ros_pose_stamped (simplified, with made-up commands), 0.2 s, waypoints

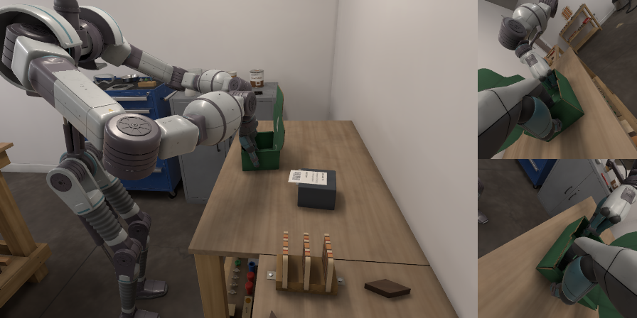R 640 -100 34, 29 -31 -91, 0 95 -32, 7, tips 22 40 151, 24 81 154, 9 55 85. L 643 91 47, 28 -19 -94, -1 98 -20, 0, tips 19 -51 151, 25 -73 154, 9 -57 77. Base. Camera 584 -1106 559, -1 89 -45, 100 -2 -6
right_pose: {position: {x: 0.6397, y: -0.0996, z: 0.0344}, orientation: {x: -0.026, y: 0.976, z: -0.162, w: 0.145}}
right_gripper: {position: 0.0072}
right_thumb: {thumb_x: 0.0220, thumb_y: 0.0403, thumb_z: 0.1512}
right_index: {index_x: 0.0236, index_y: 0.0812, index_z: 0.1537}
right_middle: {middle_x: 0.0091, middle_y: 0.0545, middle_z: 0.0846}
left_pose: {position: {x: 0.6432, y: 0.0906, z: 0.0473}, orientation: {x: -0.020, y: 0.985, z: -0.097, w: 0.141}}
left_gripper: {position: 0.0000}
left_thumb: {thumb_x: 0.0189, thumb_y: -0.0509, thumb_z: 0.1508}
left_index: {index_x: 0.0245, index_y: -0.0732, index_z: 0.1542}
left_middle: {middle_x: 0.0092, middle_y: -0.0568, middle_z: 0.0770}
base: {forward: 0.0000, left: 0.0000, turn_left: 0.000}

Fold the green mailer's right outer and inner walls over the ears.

right_pose: {position: {x: 0.6423, y: -0.1016, z: 0.0329}, orientation: {x: -0.027, y: 0.976, z: -0.159, w: 0.144}}
right_gripper: {position: 0.0000}
right_thumb: {thumb_x: 0.0235, thumb_y: 0.0560, thumb_z: 0.1470}
right_index: {index_x: 0.0263, index_y: 0.0599, index_z: 0.1481}
right_middle: {middle_x: 0.0091, middle_y: 0.0550, middle_z: 0.0829}
left_pose: {position: {x: 0.6420, y: 0.0914, z: 0.0250}, orientation: {x: -0.017, y: 0.987, z: -0.089, w: 0.131}}
left_thumb: {thumb_x: 0.0252, thumb_y: -0.0793, thumb_z: 0.1373}
left_index: {index_x: 0.0300, index_y: -0.0417, index_z: 0.1394}
left_middle: {middle_x: 0.0091, middle_y: -0.0557, middle_z: 0.0782}
base: {forward: 0.0000, left: 0.0001, turn_left: 0.000}
